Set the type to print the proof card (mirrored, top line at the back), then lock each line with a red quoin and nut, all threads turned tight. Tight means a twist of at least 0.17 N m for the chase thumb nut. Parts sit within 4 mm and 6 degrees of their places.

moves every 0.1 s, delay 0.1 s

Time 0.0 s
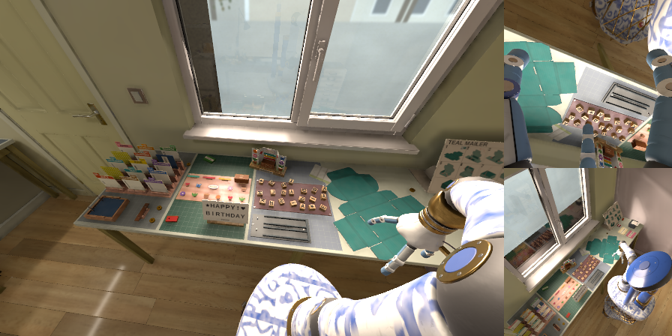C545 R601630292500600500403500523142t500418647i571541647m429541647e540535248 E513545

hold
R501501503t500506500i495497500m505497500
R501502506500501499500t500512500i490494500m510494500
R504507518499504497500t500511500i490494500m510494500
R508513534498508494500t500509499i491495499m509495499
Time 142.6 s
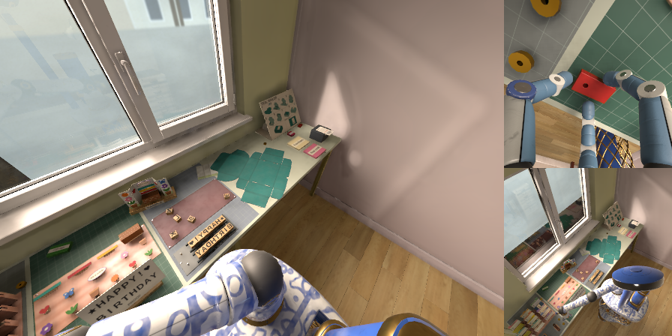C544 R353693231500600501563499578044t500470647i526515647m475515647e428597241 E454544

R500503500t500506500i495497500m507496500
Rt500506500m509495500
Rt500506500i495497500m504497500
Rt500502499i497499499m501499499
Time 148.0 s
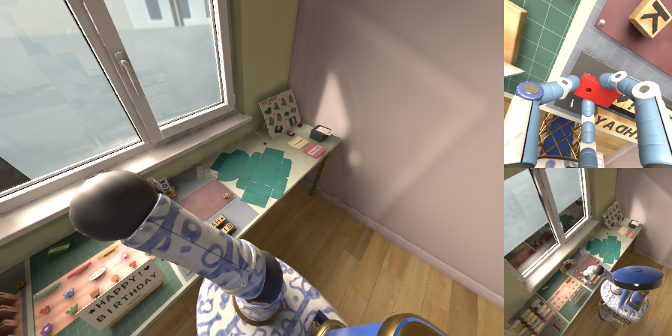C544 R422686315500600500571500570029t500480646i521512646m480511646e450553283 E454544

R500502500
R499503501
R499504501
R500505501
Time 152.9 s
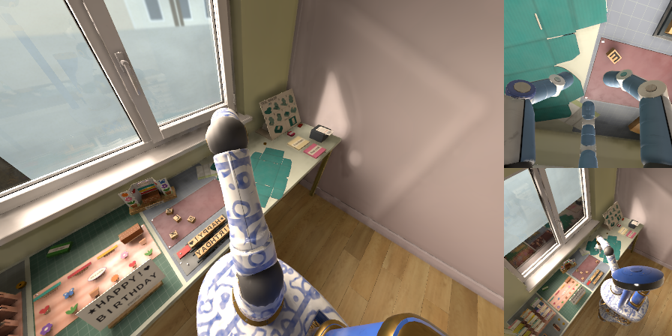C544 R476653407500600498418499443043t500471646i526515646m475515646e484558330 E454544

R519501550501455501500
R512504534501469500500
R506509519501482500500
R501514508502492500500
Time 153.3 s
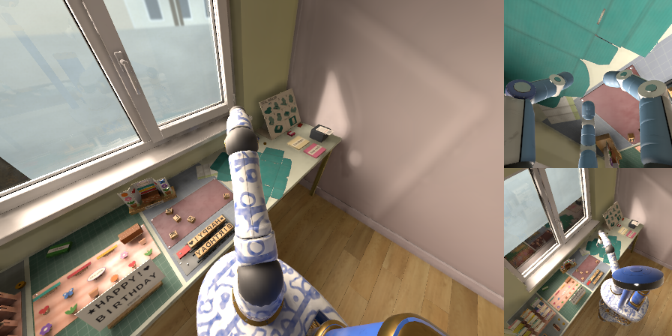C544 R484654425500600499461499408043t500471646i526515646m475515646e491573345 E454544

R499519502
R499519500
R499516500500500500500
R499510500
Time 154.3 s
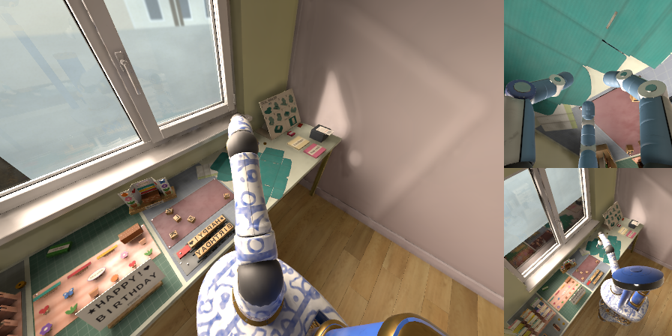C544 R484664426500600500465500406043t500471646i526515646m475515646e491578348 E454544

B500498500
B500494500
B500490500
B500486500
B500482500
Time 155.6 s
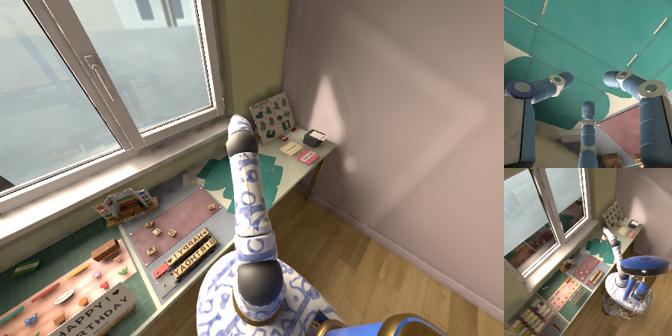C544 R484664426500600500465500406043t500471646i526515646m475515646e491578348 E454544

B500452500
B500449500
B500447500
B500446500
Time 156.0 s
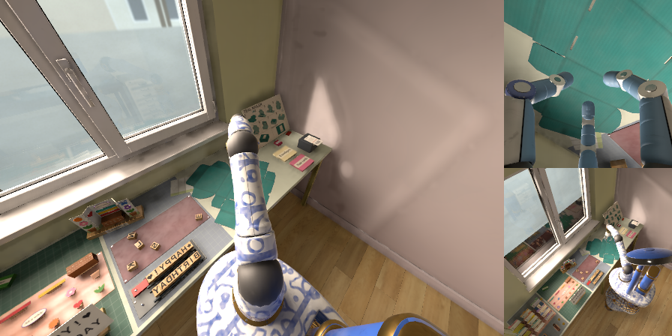C544 R484664426500600500465500406043t500471646i526515646m475515646e491578348 E454544

B500444500
B501443501
B501442501
B500441500
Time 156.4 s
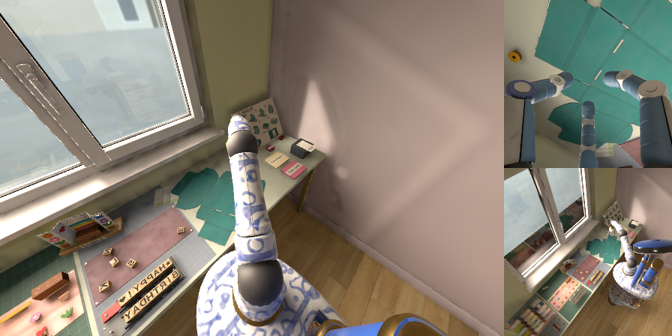C544 R484664426500600500465500406043t500471646i526515646m475515646e491578348 E454544

B500440500
B500440500
B500441500
B500441500
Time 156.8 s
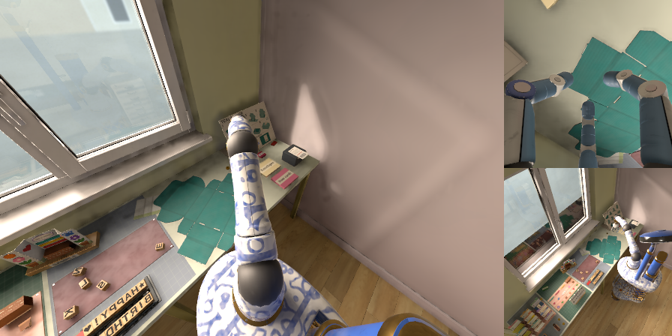C544 R484664426500600500465500406043t500471646i526515646m475515646e491578348 E454544

B500442501
B500443501
B500444500
B500446500
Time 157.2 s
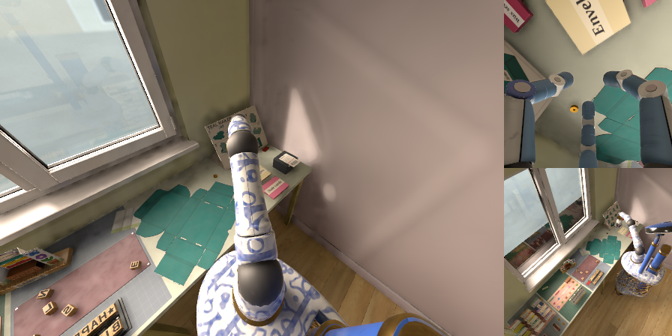C544 R484664426500600500465500406043t500471646i526515646m475515646e491578348 E454544

B500448500
B500450500
B500452500
B500454500
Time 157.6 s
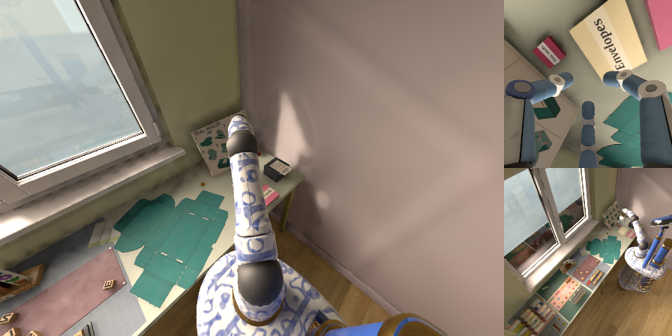C544 R484664426500600500465500406043t500471646i526515646m475515646e491578348 E454544

B500457500
B501460500
B501464501
B500467501
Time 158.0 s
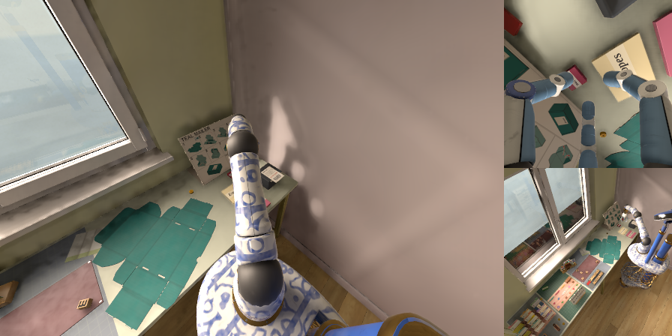C544 R484664426500600500465500406043t500471646i526515646m475515646e491578348 E454544

B499471500
B500475500
B500479500
B500482500
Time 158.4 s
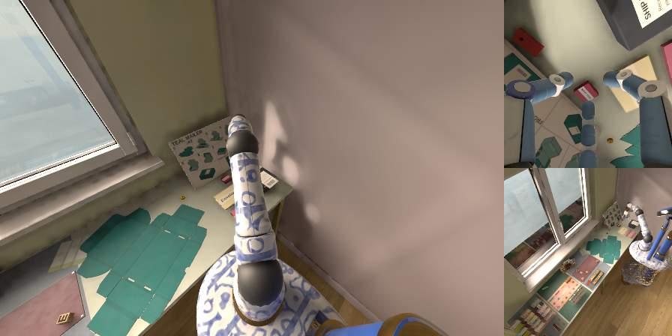C544 R484664426500600500465499406043t500471646i526515646m475515646e491578348 E454544

B500486500
B500490500
B500494500
hold
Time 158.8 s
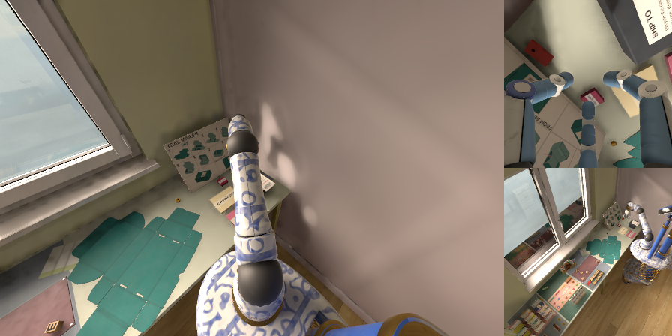C544 R484664426500600499465499406043t500471646i526515646m475515646e491578348 E454544

hold
hold
R500503503501500500500
R499508509504500499500
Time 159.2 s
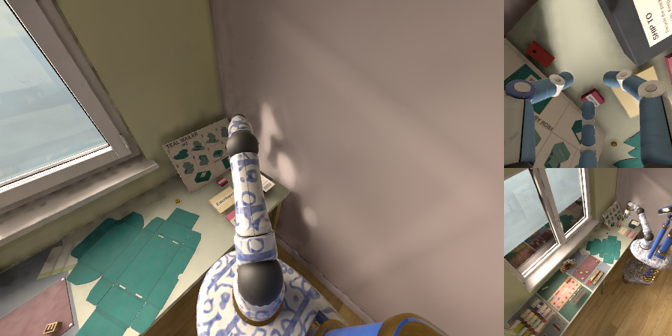C544 R484664426500600500465500406043t500471646i526515646m475515646e491578348 E454544

R497518521510500496500
R496526534515500494500
R495531544520500493500
R494531548522500493500
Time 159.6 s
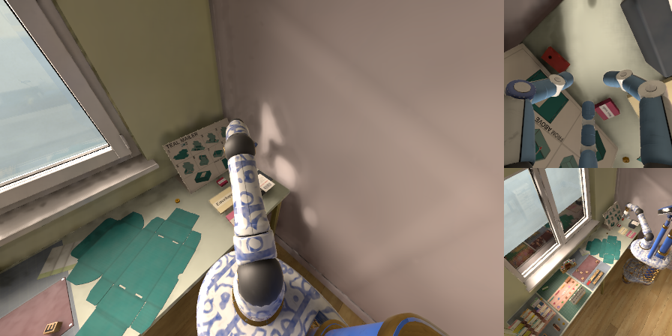C544 R484671435505599512466513407043t500471646i526515646m475515646e488583350 E454544

R494523541520500494500
R496516530515500495500
R498512517509500497500
R499512508505500499500
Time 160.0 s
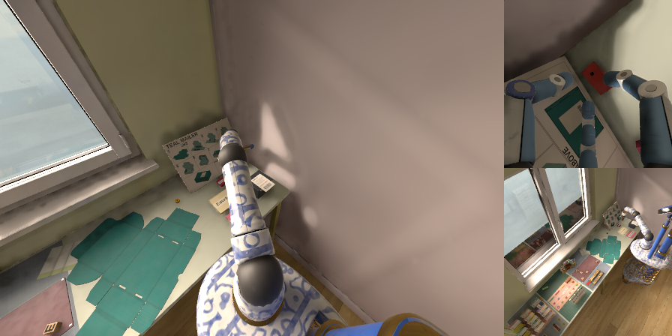C544 R482681453514592537469539414043t500471646i526515646m475515646e482594354 E454544

R500512502
R500512500
R499508500
hold
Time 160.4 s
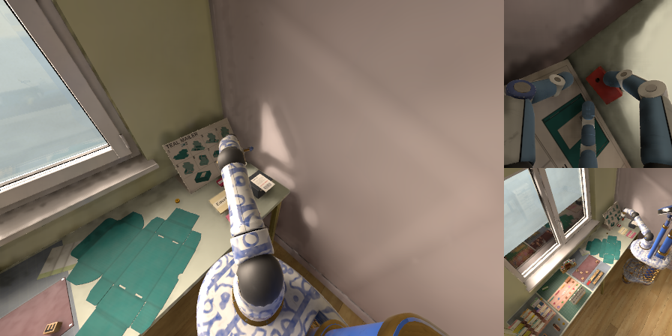C544 R482686455515590541469543415043t500471646i526515646m475515646e481598354 E454544

R500501500
hold
hold
hold
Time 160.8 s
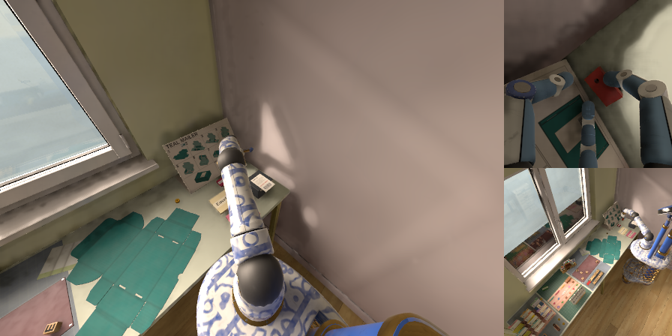C544 R482687455515590541469543415043t500471646i526515646m475515646e481599354 E454544

R501501499
R501503499
R501506499
R500508499
R500508500
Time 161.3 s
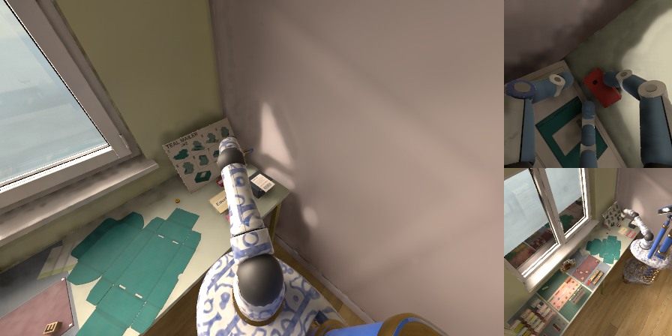C544 R482689455515590541469543415043t500471646i526515646m475515646e481599355 E454544

R500507500t500502500i498499500m502498500
R500506500t500504500i496498500m504497500
R500505500
Rt500503500i496498500m503498500
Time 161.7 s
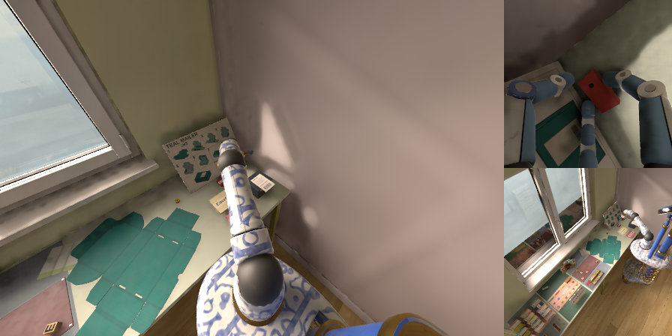C544 R482692454515590541469543415039t500473646i524514646m476514646e481601355 E454544

Ri496498499m504498499
Rt500506498i491495496m510495496
Rt500510496i486492493m515492493
Rt500509496i485493493m515492493
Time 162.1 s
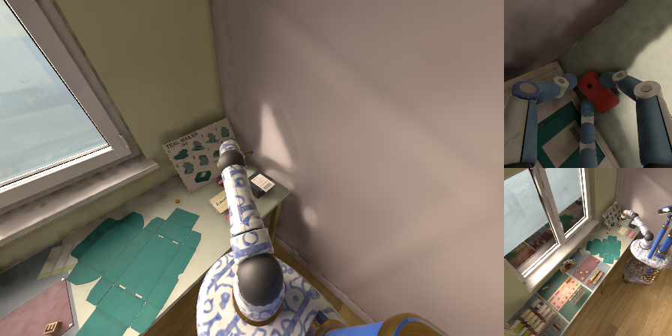C544 R482693454515590541469543415032t500477646i522511646m479511646e481602355 E454544

hold
R500494500t500492504i500504502m500504502
R500487500m499505502
R500478499i500505503m500506502
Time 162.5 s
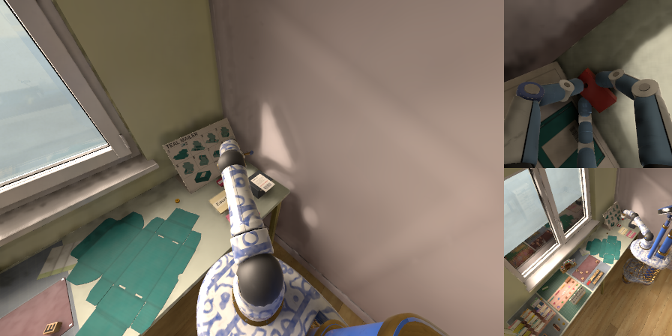C544 R482692454515590541469543415025t500484643i522507645m479507646e481601355 E454544

R500471499i498505501m501504500
R500468499m502503500
R500468499500501500500i497502499
R496471493500504500500i497500499m502500499
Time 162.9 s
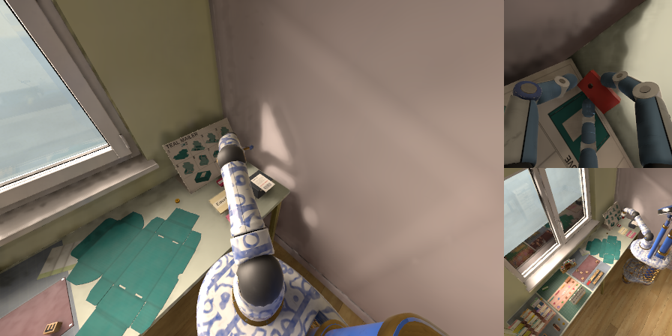C544 R482681454515590541469544416035t500476647i522514648m478514648e481594353 E454544

R489477484500507500500i496499499m503499499
R479486470499514500500i496499499m503498499e471479480
R471494458499520500500i496498498
R465499449500524500500m503497498
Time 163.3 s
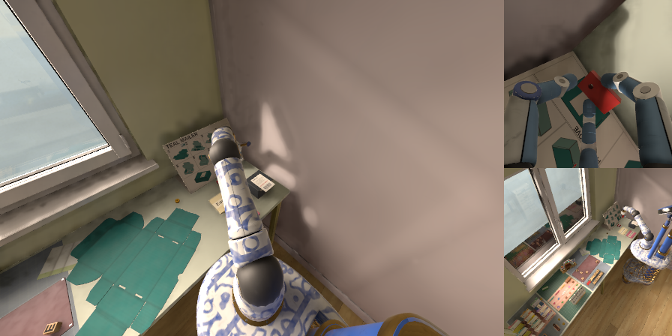C544 R477671447519590539459543420035t500476647i522514648m478515647e475584347 E454544

R464500445499527499500i496498498m504497498
R463500444499527499500
R462500444499527499500i496498499m505498499
R463501443499527500500
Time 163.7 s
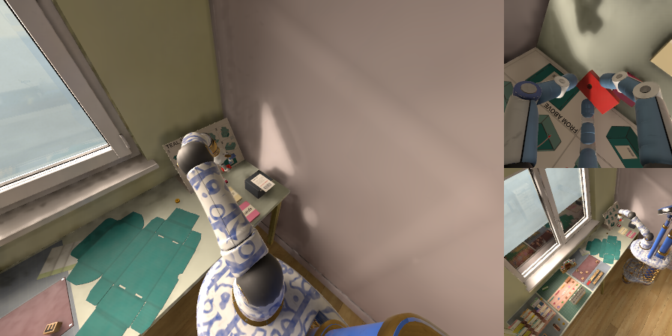C544 R462671425532590530433544440034t500476647i521513647m478512647e457578334 E454544

R462501443499527500500e470503472
R462500444499527499500m505498498
R462500443499527499500i495499498
R462501443499527500500
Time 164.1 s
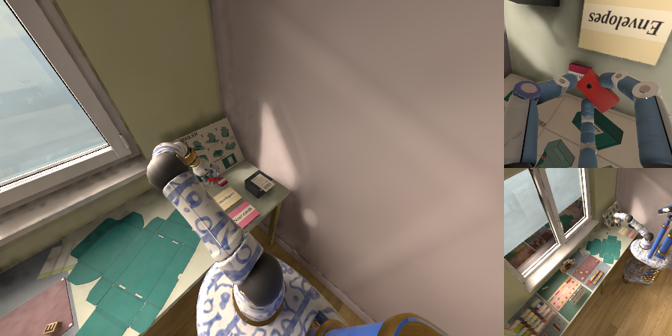C544 R446670400541590515415544471033t500476647i522512647m478512647e445578321 E454544

R462501443499527500500m505499498
R461501444498527500500
R461500444498527500500m506500498e485507481
R461500444499527500500i494499498
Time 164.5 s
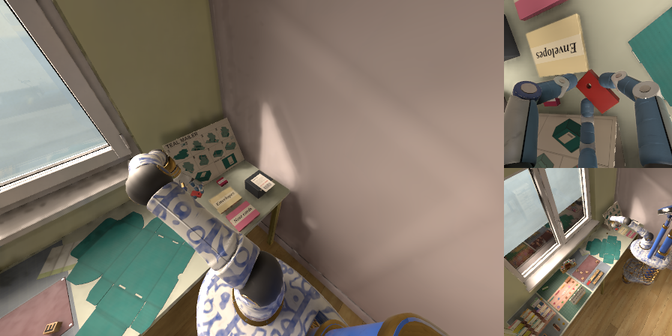C544 R429671376543590498410543506032t500476647i522512647m479511646e438579312 E454544

R461500443499527500500
R461501443499527500500
R462501444499527500500m506499499
R461500444499527500500e492503481
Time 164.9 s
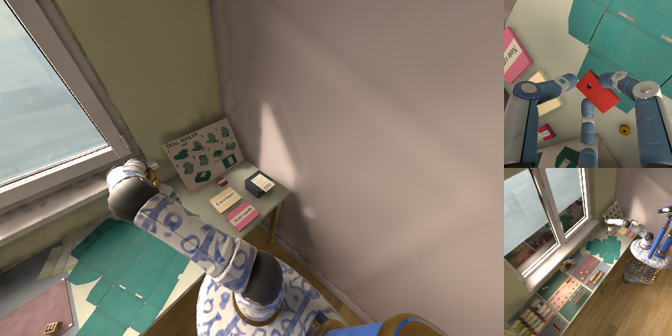C544 R412671351539590482419543541033t500476647i522512647m479512646e432580303 E454544

R461500444499527500500i493500498e493502479
R461500443499527500500e494500479
R461500444499527501500e495499479
R461500444499527501500m507499498e496498478
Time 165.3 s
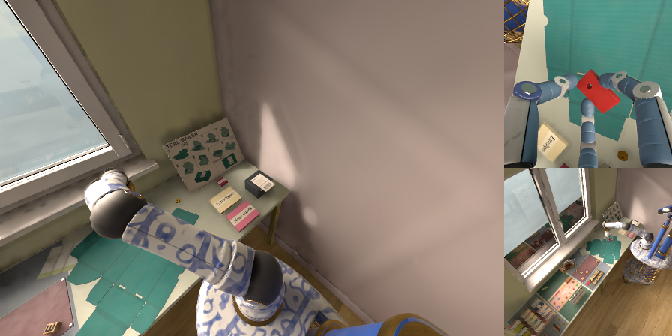C544 R395671327529590468442543569033t500476647i521512647m479512647e429581294 E454544

R461500445499527501500e497498477
R464500449499525501500i493499498
R469500456499521501500m507499497
R478500469500515500500
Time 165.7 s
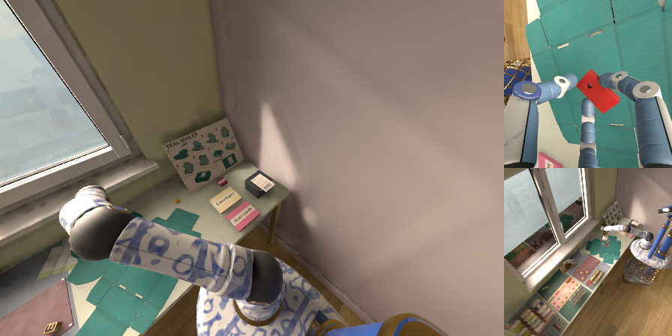C544 R377671304514590459472543586033t500476647i521512647m479512647e428580284 E454544

R488501483500509500500i492499498
R495501493
R498501498m507499498
hold
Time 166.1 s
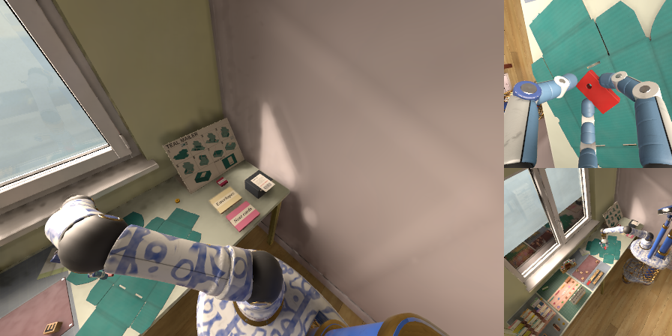C544 R371671295508590458485543589033t500476647i521512647m479512647e428580280 E454544

Rm508499498
hold
hold
Rm508498497
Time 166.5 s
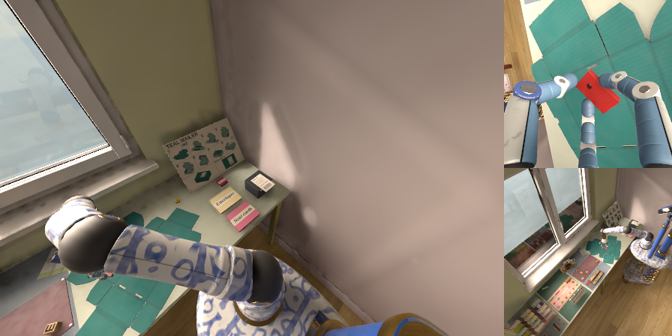C544 R371671295508590457485543589033t500476647i521512647m479513647e427580280 E454544

Ri492499497 B500501500
B500503500
Rm508498497 B500505500
Rm509498497 B500506500
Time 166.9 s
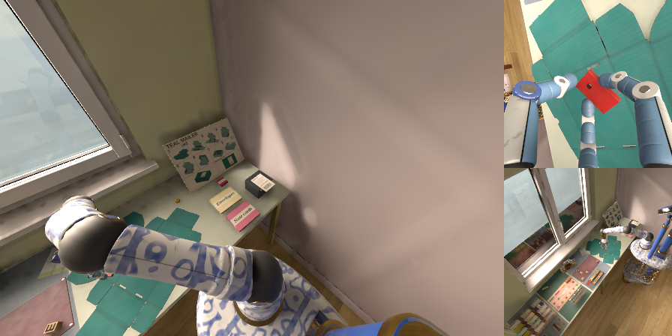C544 R371671295508590457485543589032t500476647i521512647m479512647e427580280 E454544

B500507500
B500508500
Ri491499497 B500509500
B500510500
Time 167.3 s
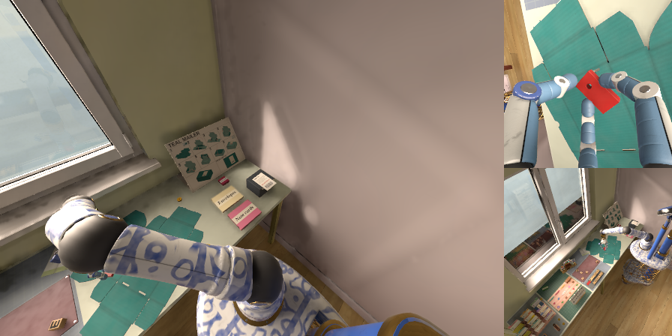C544 R371671295508590457485543589032t500476647i521512647m479512647e427580280 E454544

B500510500
B500510500
B500510500
B500510500
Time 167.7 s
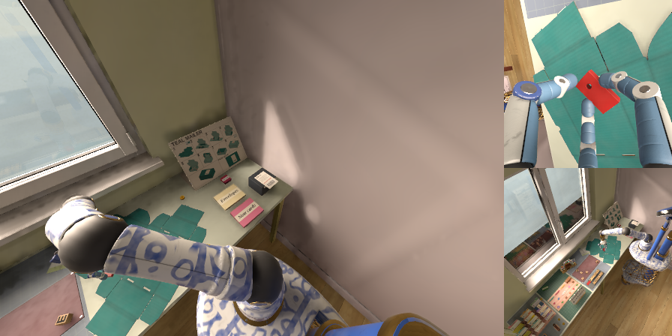C544 R371671295508590457485543589032t500476647i521512647m479512647e428580280 E454544

Rm509497497 B500509500
B500508500
B500507500
Rm510498497 B500506500
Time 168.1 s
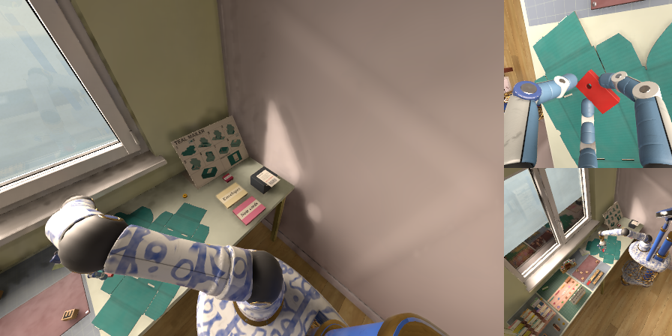C544 R371671295508590457485543589032t500476647i521512647m479512647e428580280 E454544

B500504500
B500502500
hold
Ri490499497 B500501500
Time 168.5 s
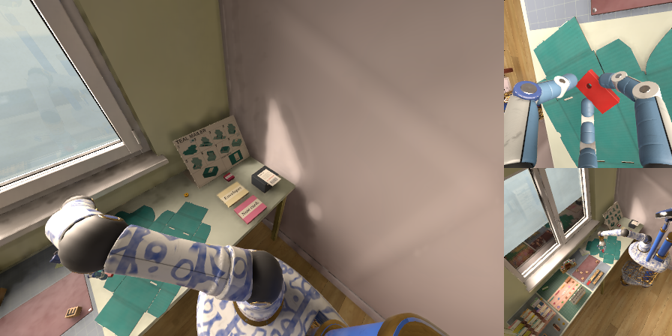C544 R371671295508590457485543589032t500476647i521512647m479511647e428580280 E454544

B500503500
Rm510499497 B500504500
B500505500
B500507500
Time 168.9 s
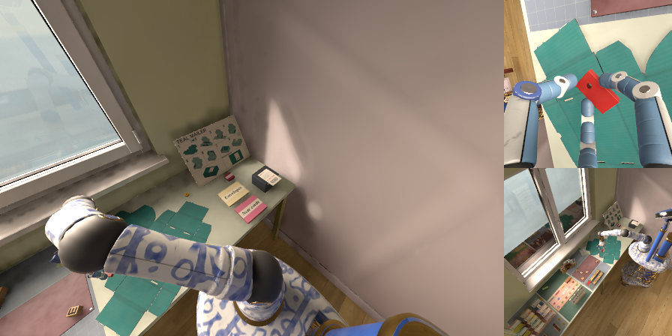C544 R371671295508590457485543589032t500476647i521512647m479511647e428580281 E454544

B500508500
B500509500
B500510500
B500510500
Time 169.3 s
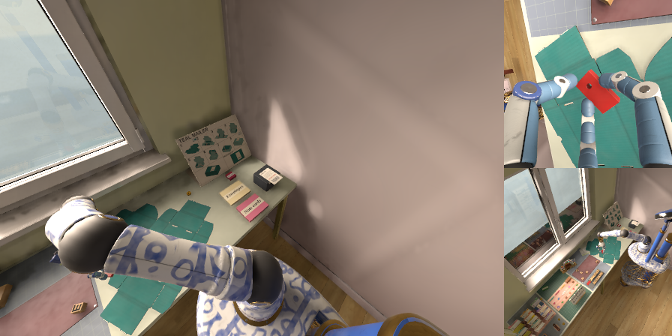C544 R371671295508590457485543589032t500476647i521512647m479512647e427580280 E454544

B500510500
B500510500
B500510500
Ri489499496 B500509500
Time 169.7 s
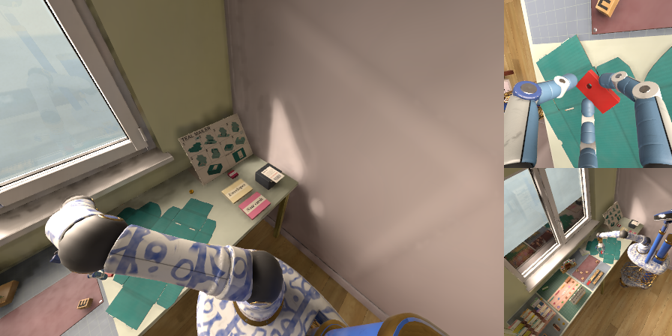C544 R371671295508590457485543589032t500476647i521512647m479512647e427580280 E454544

B500508500
B500507500
Rm511498497 B500506500
B500505500
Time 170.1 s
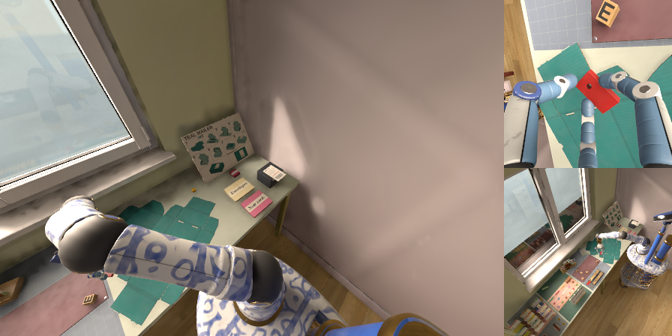C544 R371671295508590457485543589032t500476647i521512646m479512647e427580280 E454544

B500504500
hold
Rm511498496
B500501500
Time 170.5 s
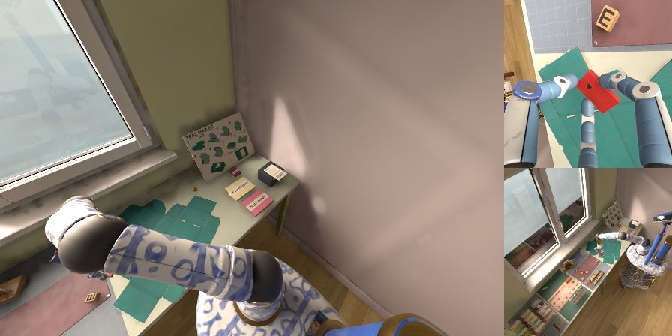C544 R371671295508590457485543589032t500476647i521512646m479512647e428580281 E454544

Ri489499497 B500503500
B500505500
B500507500
Rm511499495 B500508500
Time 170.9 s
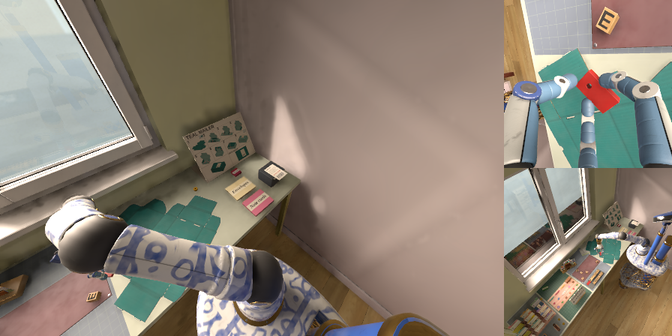C544 R371671295508590457485543589032t500476647i521512647m479512647e428580280 E454544

Ri489499496 B500508500
B500509500
B500510500
B500510500
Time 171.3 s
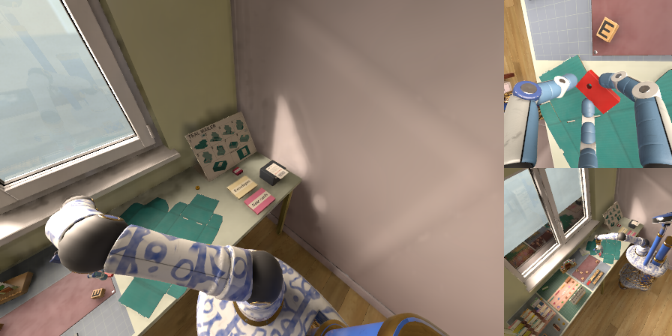C544 R370671295508590457485543589032t500476647i521512647m479512646e427580280 E454544

B500510500
Rm511498497 B500510500
B500510500
B500509500
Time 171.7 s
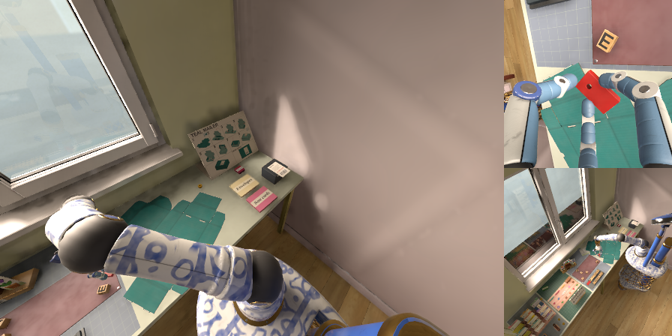C544 R371671295508590457485543589032t500476647i521512647m479512646e427580280 E454544

Ri489499496 B500508500
B500507500
B500505500
B500504500
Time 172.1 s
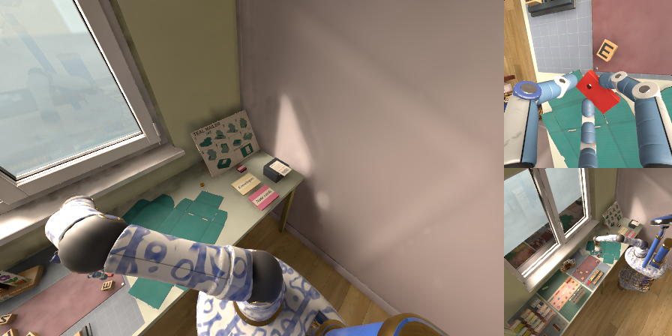C544 R371671295508590457485543589032t500476647i521512647m479512647e428580280 E454544

hold
hold
Rm512497496 B500501500
B500503500
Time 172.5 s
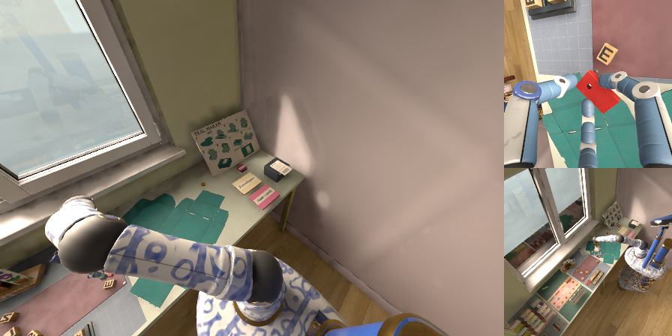C544 R371671295508590457485543589032t500476647i521512647m479512647e428580281 E454544

Ri488500496 B500504500
B500505500
B500507500
B500508500
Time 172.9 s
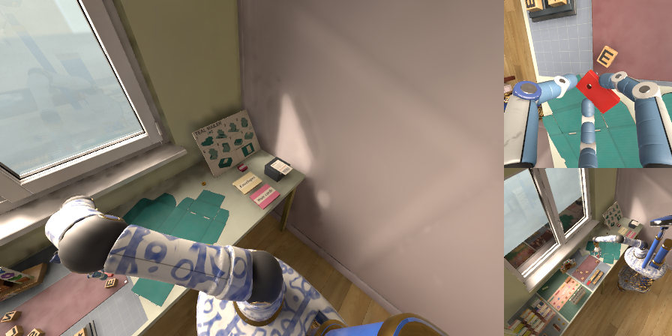C544 R371671295508590457485543589032t500476647i521512647m479512647e427580280 E454544

B500509500
B500510500
Ri489499496 B500510500
B500510500
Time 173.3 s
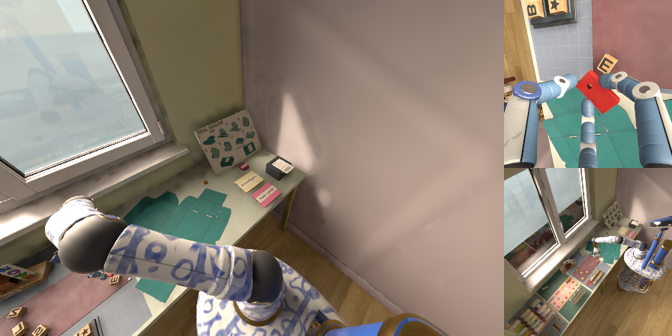C544 R371671295508590457485543589032t500476647i521512647m479512647e427580280 E454544

B500510500
B500510500
B500509500
B500509500
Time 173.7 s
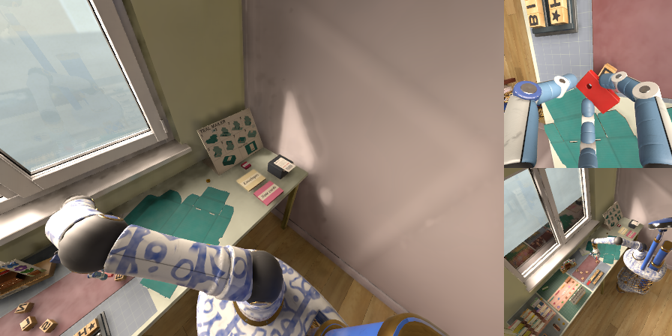C544 R371671295508590457485543589032t500476647i521512647m479512647e428580281 E454544

B500508500
Ri488498495 B500506500
B500504500
B500503500
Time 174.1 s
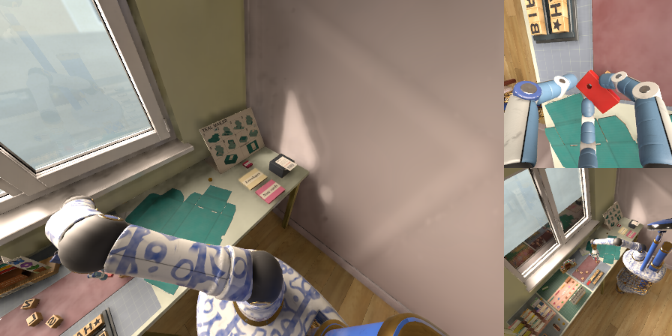C544 R371671295508590457485543589032t500476647i521512647m479512647e428580281 E454544

hold
hold
B500502500
Ri489499496 B500504500
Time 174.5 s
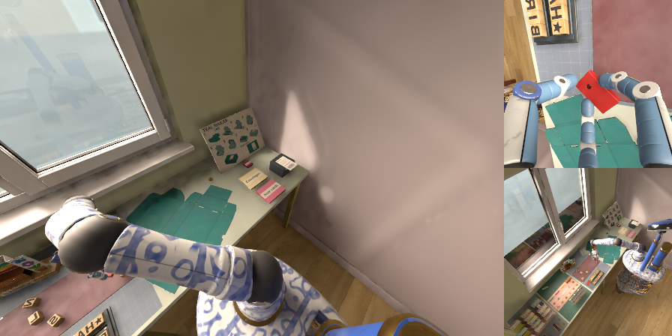C544 R371671295508590457485543589032t500476647i520512646m479512647e427580280 E454544

Rm513497495 B500505500
B500506500
B500507500
B500509500
